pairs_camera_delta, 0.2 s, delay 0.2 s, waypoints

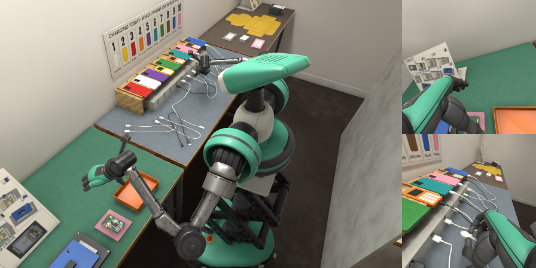R -28 -376 1617, -44 47 77, 46 -62 64, 2, tips 18 35 106, 18 58 108, 6 45 63, -10 43 56, -22 42 51. L -348 174 933, -6 56 83, 100 7 2, 96, tips 15 12 123, 21 -106 124, 4 -106 125, -13 -107 122, -28 -104 102. Base. Camera 1014, 6 -70 -72

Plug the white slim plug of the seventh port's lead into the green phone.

R: position x=-66 y=-25 z=+16 rotation rx=+0.3 ry=-0.4 rz=+0.0 grip=-2 thumb thumb_x=+2 thumb_y=+15 thumb_z=-9 index index_x=+4 index_y=-16 index_z=-11 middle middle_x=+0 middle_y=+0 middle_z=+0 ring ring_x=+0 ring_y=+0 ring_z=+0 little little_x=+0 little_y=+0 little_z=+0 | L: position x=+0 y=+0 z=+0 rotation rx=+0.0 ry=+0.0 rz=+0.0 | base forward=+0 left=+0 turn_left=+0.0
